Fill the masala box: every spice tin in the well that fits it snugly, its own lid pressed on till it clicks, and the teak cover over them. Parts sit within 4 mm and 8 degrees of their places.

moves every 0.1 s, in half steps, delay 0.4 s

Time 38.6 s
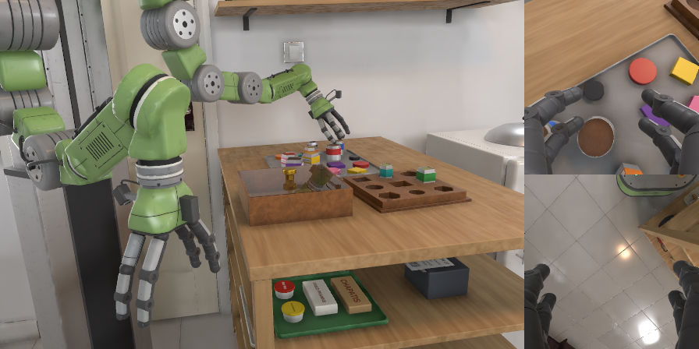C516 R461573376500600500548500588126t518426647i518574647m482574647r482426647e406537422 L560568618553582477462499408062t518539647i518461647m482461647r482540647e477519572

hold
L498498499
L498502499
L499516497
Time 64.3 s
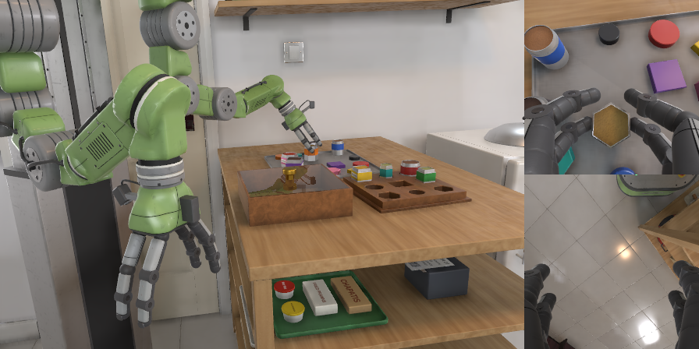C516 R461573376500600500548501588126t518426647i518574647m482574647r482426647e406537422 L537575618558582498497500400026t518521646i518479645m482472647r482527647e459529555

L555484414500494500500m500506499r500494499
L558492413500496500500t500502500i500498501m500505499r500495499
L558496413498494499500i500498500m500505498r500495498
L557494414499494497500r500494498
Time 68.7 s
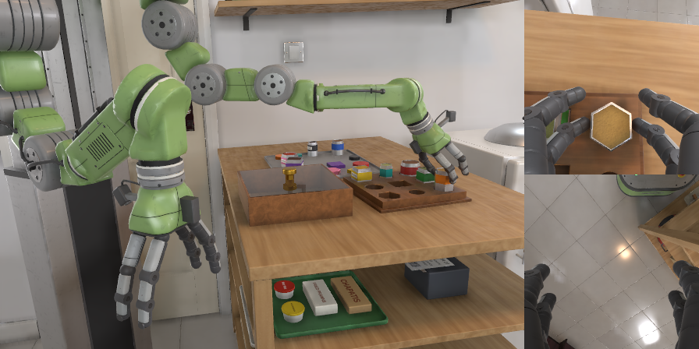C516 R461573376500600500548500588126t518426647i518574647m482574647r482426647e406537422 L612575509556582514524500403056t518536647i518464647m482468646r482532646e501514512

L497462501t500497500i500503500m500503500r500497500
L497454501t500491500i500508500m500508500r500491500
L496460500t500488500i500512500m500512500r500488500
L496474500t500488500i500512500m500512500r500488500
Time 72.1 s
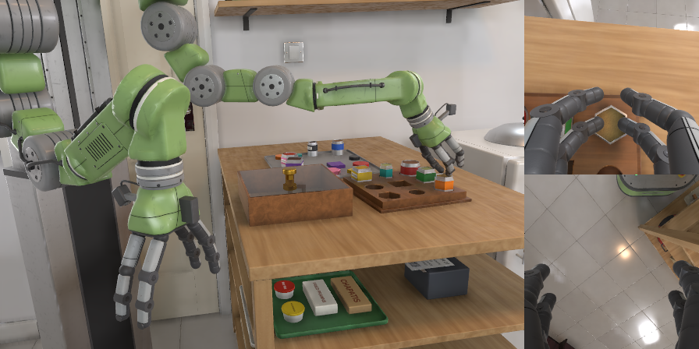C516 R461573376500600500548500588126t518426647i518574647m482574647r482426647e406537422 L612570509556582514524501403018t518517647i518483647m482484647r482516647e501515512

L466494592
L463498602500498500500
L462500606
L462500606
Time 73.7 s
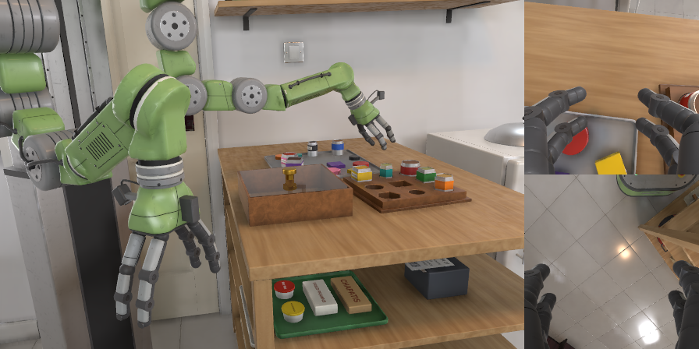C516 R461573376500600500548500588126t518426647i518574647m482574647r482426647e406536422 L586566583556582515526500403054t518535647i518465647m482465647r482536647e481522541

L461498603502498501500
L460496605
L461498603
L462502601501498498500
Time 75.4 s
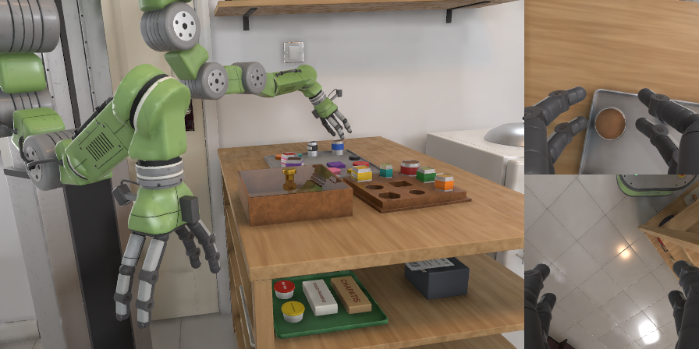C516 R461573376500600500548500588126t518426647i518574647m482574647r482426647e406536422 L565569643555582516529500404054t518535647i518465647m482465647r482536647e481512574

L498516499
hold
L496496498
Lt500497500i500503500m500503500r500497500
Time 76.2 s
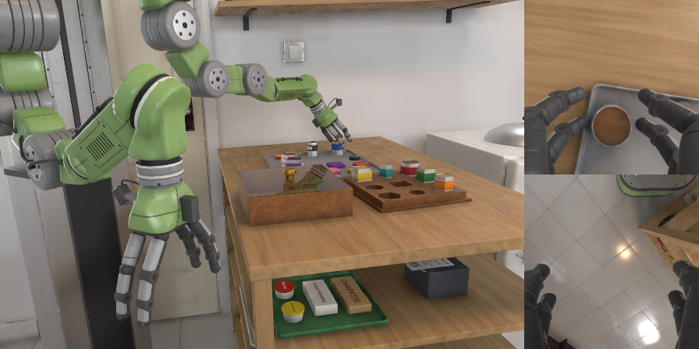C516 R461573376500600500548500588126t518426647i518574647m482574647r482426647e406536422 L565578643555582517530500404054t518535647i518465647m482465647r482536647e481514574

Lt500496499i500505499m500505499r500495499
L498494499t500491497i500514496m500516495r500485496
L498474499t500499500i500501500m500503500r500496500
L497450496t500502501m500503500r500496500
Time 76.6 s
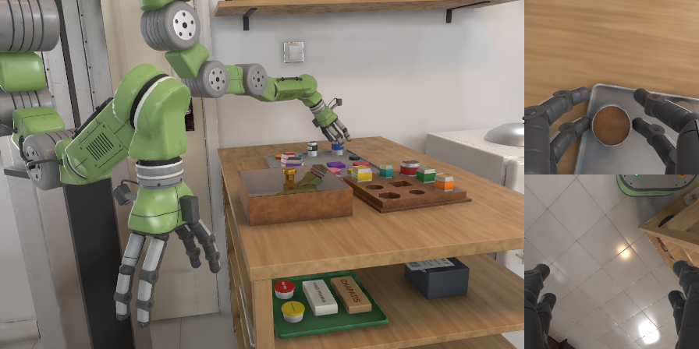C516 R461573376500600500548500588126t518426647i518574647m482574647r482426647e406536422 L565577643555582517530500404044t518530647i518470647m482470647r482531647e481514574

L497430479r500495500
L498422454m500504499
L498432426m500505499r500494499
L500450404i500499500r500494499
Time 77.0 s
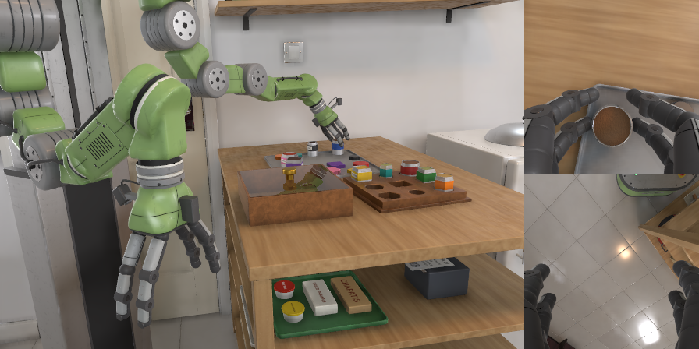C516 R461573376500600500548500588126t518426647i518574647m482574647r482426647e406536422 L565576643555582517530500404027t518522645i518480645m482472647r482530647e481513574

L503472394m500506499r500493499
L504484391m500507498
L502494390r500492499
L501498389m500508498r500492498
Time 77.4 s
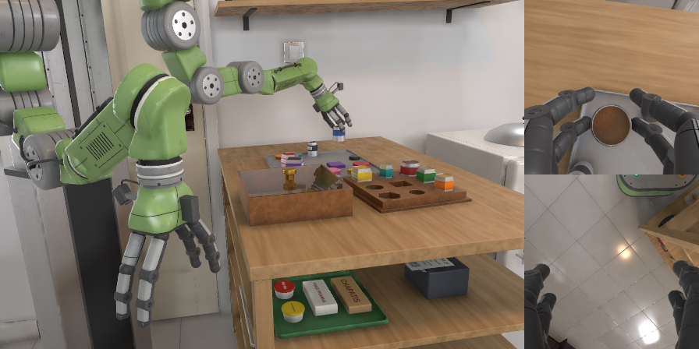C516 R461573376500600500548501588126t518426647i518574647m482574647r482426647e406536422 L565561634555582517530500405036t518526647i518474647m482470647r482529647e478512567

L501498389m500508498r500491498
L501498389500502500500m500509498
L503498388r500491498
L503500388m500510498
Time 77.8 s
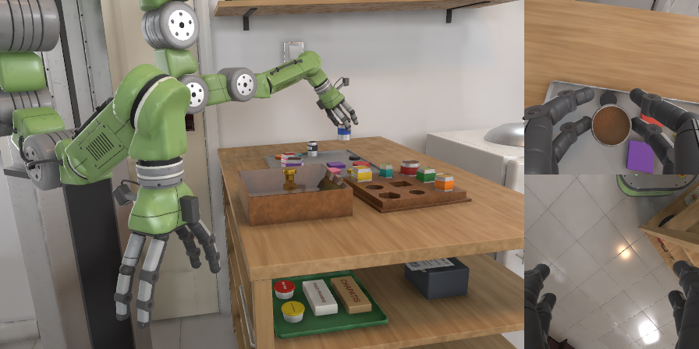C516 R461573376499600500548501588126t518426647i518574647m482574647r482426647e406536422 L566557612555582518530500405037t518526647i518474647m482471647r482529647e473516552

L502500390m500510497r500490497
L501498389m500511497
L502498392r500489497
L502498392m500512497
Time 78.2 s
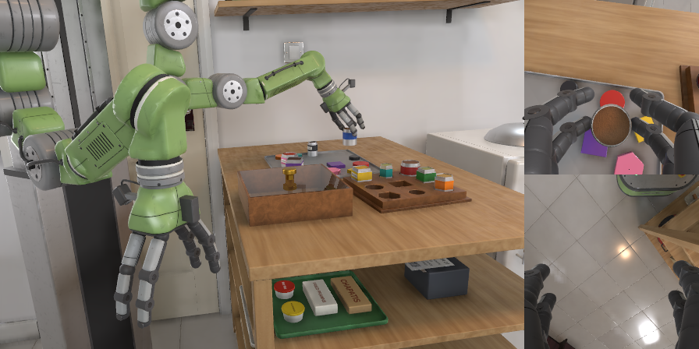C516 R461573376500600500548501588126t518426647i518574647m482574647r482426647e406536422 L567557588555582518529501404037t518526647i518474647m482471647r482529647e466519539

L502500392
L502500390r500488497
L502502390m500513497
L501506394r500487497
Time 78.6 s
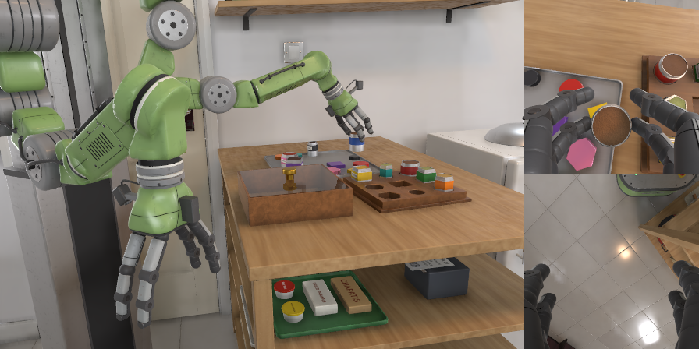C516 R461573376500600500548501588126t518426647i518574647m482574647r482426647e406536422 L568557565555582518529501404037t518526647i518474647m482471647r482529647e461520530

L501510398m500514497
L501512407
L502512428r500486497
L501510452m500515497r500486496
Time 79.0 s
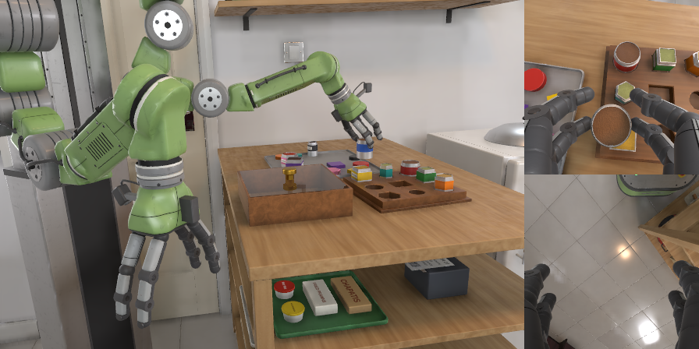C516 R461573376500600500548500588126t518426647i518574647m482574647r482426647e406536422 L569558544555582517529501404037t518526647i518474647m482471647r482529647e459522524

L498506477r500485496
hold
L497498501m500516496
Lr500484496
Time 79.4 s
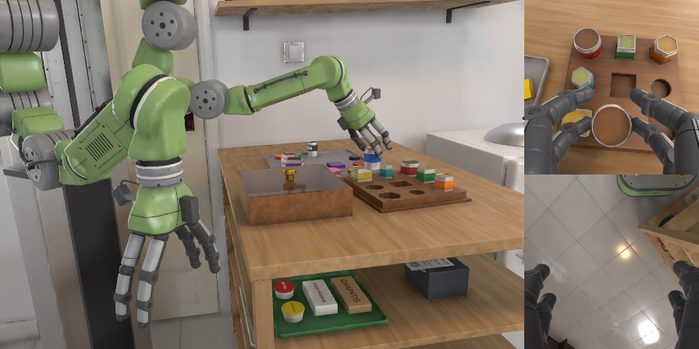C516 R461573376500600500548500588126t518426647i518574647m482574647r482426647e406536422 L569560523555582517529501404037t518526647i518474647m482471647r482529647e459522520

L499502502m500517496
L500522500
L502542501m500517496r500483496
L499548502m500517495r500483495
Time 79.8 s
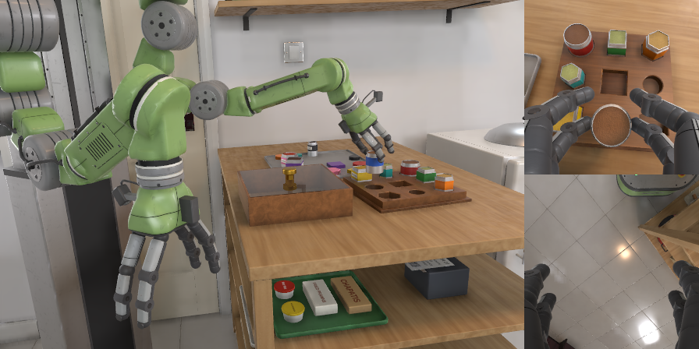C516 R461573376500600500548500588126t518426647i518574647m482574647r482426647e406536422 L569561519555582517529501404037t518526647i518474647m482471647r482529647e459522519

L499542502m500518495r500482495
L497532501
L497520501498502499500m500518494
L497510501500514500500m500519494r500482495
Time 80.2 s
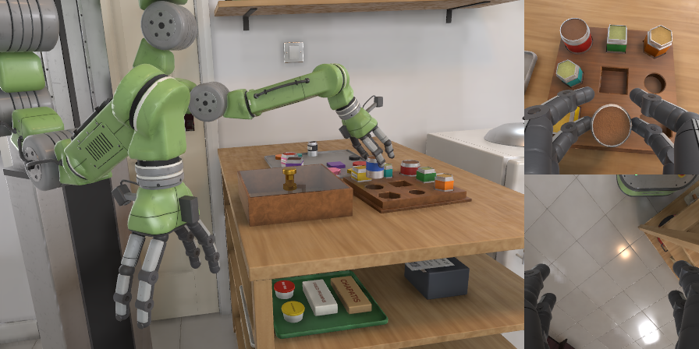C516 R461573376500600500548500588126t518426647i518574647m482574647r482426647e406536422 L570565519555582517529500404037t518526647i518474647m482472647r482529647e459524519

L500510500500526500500r500481495
L500510500500532500500
L498510499500534500500m500520495
L498510499500534500500
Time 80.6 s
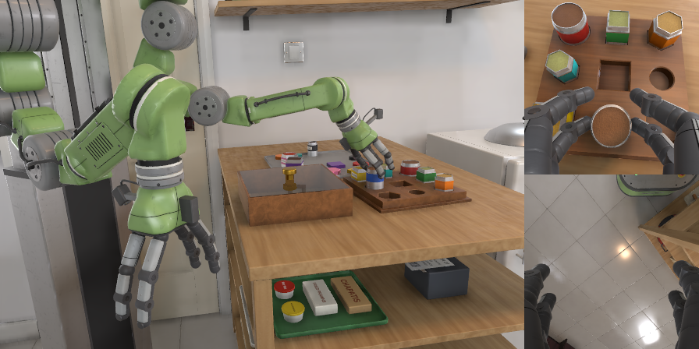C516 R461573376500600500548500588126t518426647i518574647m482574647r482426647e406536422 L570573519555582516529500404037t518526647i518474647m482472647r482528646e459526519

L498510499500534500500m500520495r500480495
L498510499500536500500
L497510501500534500500t500502500i500498500m500518496r500480495
hold
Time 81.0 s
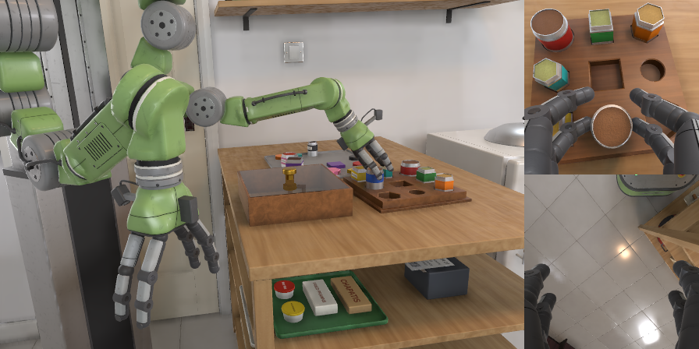C516 R461573376500600500548500588126t518426647i518574647m482574647r482426647e406536422 L570573518558582505508500400037t518526647i518474647m482472646r482529647e457527521

L493508501501502503500t500503500i500497500m500516496r500481495
Lt500507500i500493500m500509497r500487496
Lt500510500i500490500m500505498r500491496
Lm500503498r500494497
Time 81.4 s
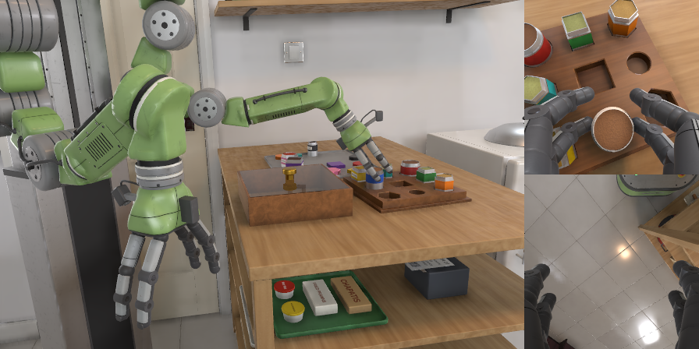C516 R461573376500600500548500588126t518426647i518574647m482574647r482426647e406536422 L570574517558581492487500401037t518526647i518474647m482473646r482529647e457528523

Lt500504500m500502499r500495498
Lm500500499r500497499
Lm500499500r500500499
Lm500498500r500502500
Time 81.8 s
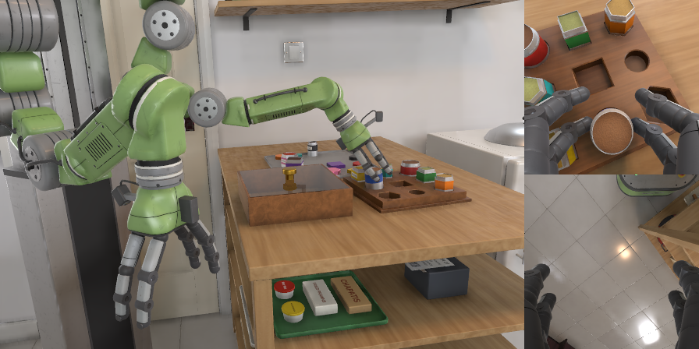C516 R461573376500600500548500588126t518426647i518574647m482574647r482426647e406536422 L570574517557582491484500401051t518534647i518467647m482472646r482529646e457528523

Lm500497501r500503501
Lm500496501r500504501
Lm500495501r500506501
Lm500495501r500506501
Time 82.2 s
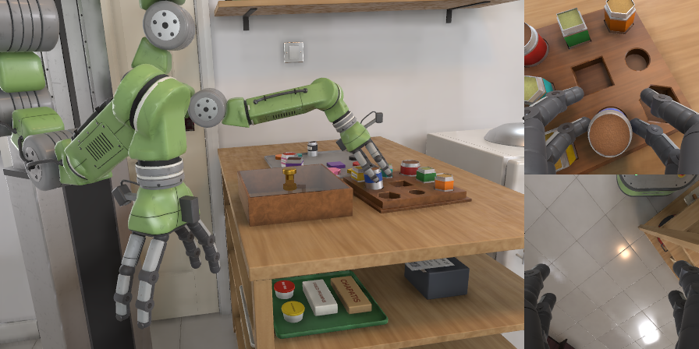C516 R461573376500600500548500588126t518426647i518574647m482574647r482426647e406536422 L570575517557582491484500401060t518538647i518462647m482470645r482529645e457528523

L499494502r500505501
L499478502m500498500
L497460501t500497500i500503500m500503500r500497500
L497452501t500491500i500509500m500509500r500491500
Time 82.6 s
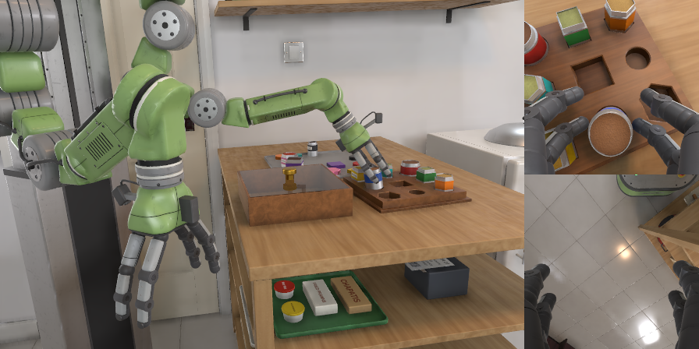C516 R461573376500600500548500588126t518426647i518574647m482574647r482426647e406536422 L570575517557582491484500401060t518538647i518462647m482466646r482533646e457528523

L498458499t500488500i500512500m500512500r500488500
L498474499t500488500i500512500m500512500r500488500
Lt500487500i500513500m500513500r500488500
Lt500495498i500508498m500508498r500493498
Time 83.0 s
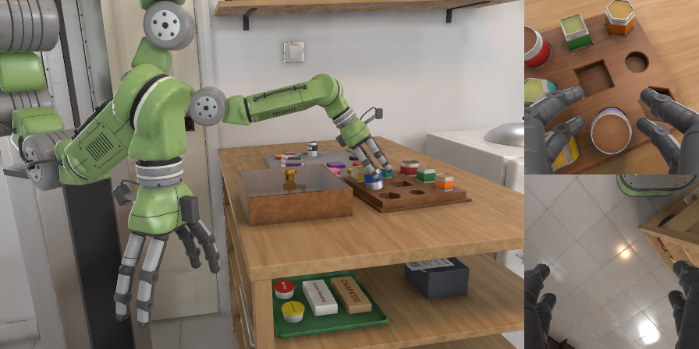C516 R461573376500600500548500588126t518426647i518574647m482574647r482426647e406536422 L570571518557582491484500401059t518537647i518462647m482463647r482537647e457526523

Lt500483493i500525490m500525490r500476490
Lt500498500i500503500m500503500r500497500
Lt500491498i500512496m500512496r500489497
Lt500506504i500491505m500491505r500508505e502506501
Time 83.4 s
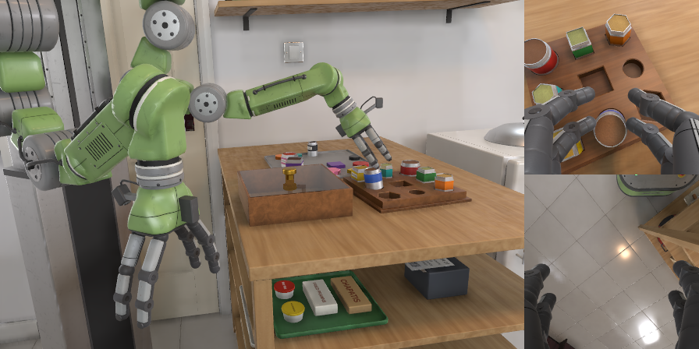C516 R461573376500600500548500588126t518426647i518574647m482574647r482426647e406536422 L570565517557582491483500401031t518523647i518476647m482476647r482523647e458525523

Lt500504502m500493503r500506503
Re501498498 L497502501i500492503e502514501
L496510503
L495522502
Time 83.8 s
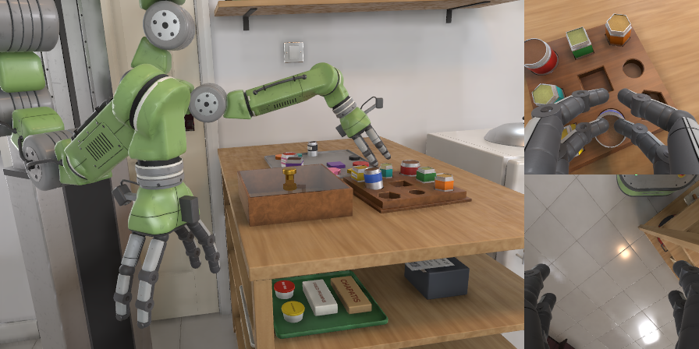C516 R461573376500600500548500588126t518426647i518574647m482574647r482426647e406536422 L570566517557582491483500401008t518513645i518489644m482489644r482511644e458525523

L495528502r500501500
L493540501
L493548501r500502501
L495554502
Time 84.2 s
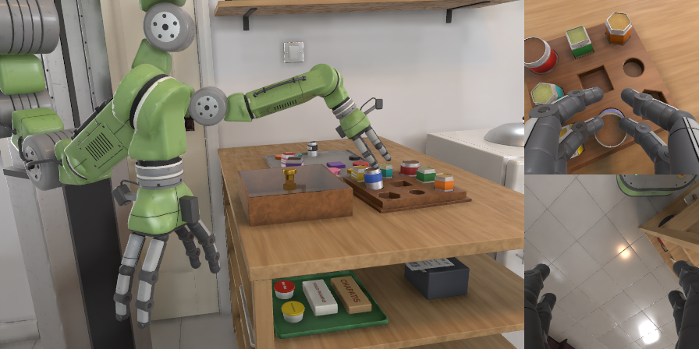C516 R461573376500600500548500588126t518426647i518574647m482574647r482426647e406536422 L570567518557582491483500401018t518517647i518483646m482483647r482517647e458527523

Lm500498501r500504502
L495534502
L492532503r500505503
Lm500496502
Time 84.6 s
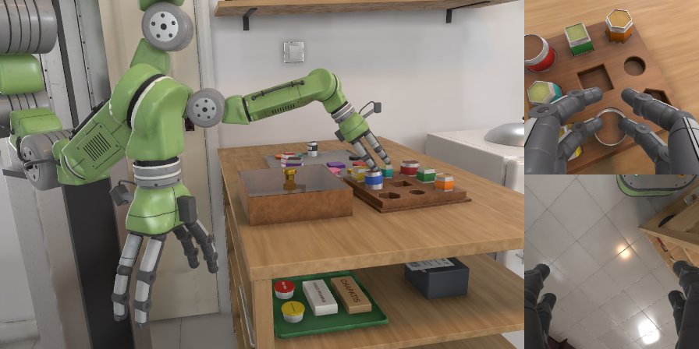C516 R461573376500600500548500588126t518426647i518574647m482574647r482426647e406536422 L569568517558581491484500401019t518517647i518483646m482483646r482515645e457528523

L492528503r500506503
L494514504
L494498504t500503500i500497500m500492503r500510503
L495486502t500509500i500491500m500485502r500517503
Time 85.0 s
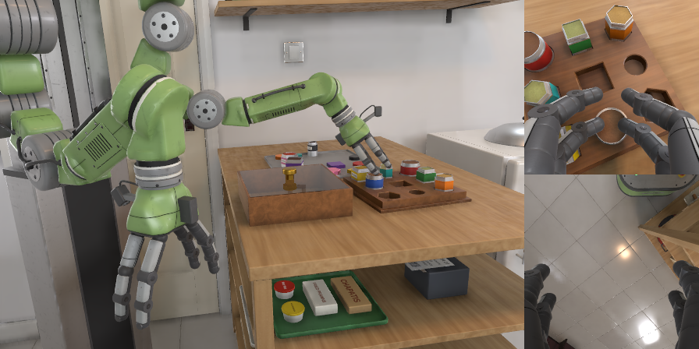C516 R461573376500600500548500588126t518426647i518574647m482574647r482426647e406536422 L570571517558581491484501401019t518517647i518483646m482484645r482515645e457529523

L496478505t500514500i500486500m500479501r500523501
L493478523t500511500m500488499r500513499
L486486547m500497499r500503498
L480492573498502499500r500496499
